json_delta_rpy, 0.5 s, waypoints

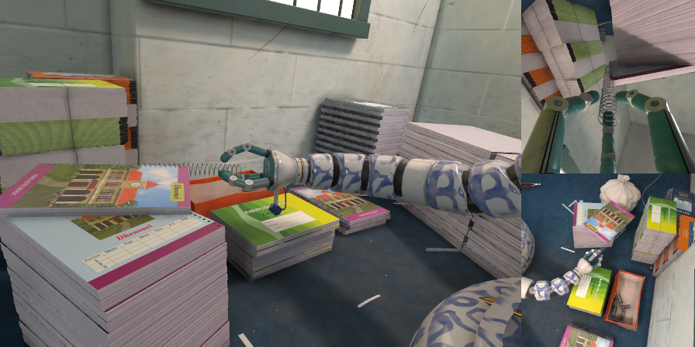R 717 104 242, 44 90 0, -68 32 66, 29, tips 0 -23 146, 18 10 145, -20 12 146. Camera 140 490 480, 73 -61 -33, -61 -78 9

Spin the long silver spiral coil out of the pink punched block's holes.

{"arm": {"position": {"x": 1.0, "y": 1.8, "z": 0.4}, "rotation": {"roll": 39.3, "pitch": 52.6, "yaw": 20.1}, "grip": 0.27, "thumb": {"thumb_x": 0.0, "thumb_y": -3.7, "thumb_z": 0.6}, "index": {"index_x": 5.1, "index_y": 3.2, "index_z": 0.8}, "middle": {"middle_x": -3.7, "middle_y": 1.8, "middle_z": 0.2}}}
